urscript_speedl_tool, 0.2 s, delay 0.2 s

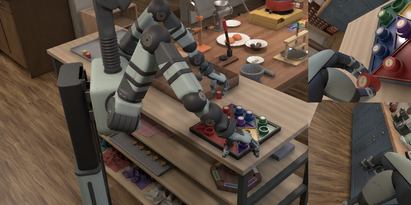R 207 836 986, 0 100 0, 99 0 11, 81, tips 13 -10 103, 18 89 104, 3 90 105, -11 90 102. L 218 932 1529, 0 100 0, -100 0 2, 23, tips 12 -20 105, 20 -55 106, 5 -56 105, -8 -36 47. Base. Camera 1039, -5 53 85, 100 9 0

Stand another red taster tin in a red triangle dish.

speedl(in_tool([0.000, 0.000, 0.000, 0.00, 0.00, 0.00]), a=5) # right
rq_move(0) # right
set_thumb([0.000, 0.000, 0.000]) # right
set_index([0.000, 0.000, 0.000]) # right
set_middle([0.000, 0.000, 0.000]) # right
set_ring([0.000, 0.000, 0.000]) # right
speedl(in_tool([0.229, -0.055, 0.012, -0.01, -0.01, 0.64]), a=5) # left
rq_move(227) # left
set_thumb([0.000, -0.006, 0.000]) # left
set_index([-0.006, 0.006, -0.004]) # left
set_middle([0.000, 0.000, 0.000]) # left
set_ring([0.000, 0.000, 0.000]) # left
set_base([0.000, 0.000, 0.00])
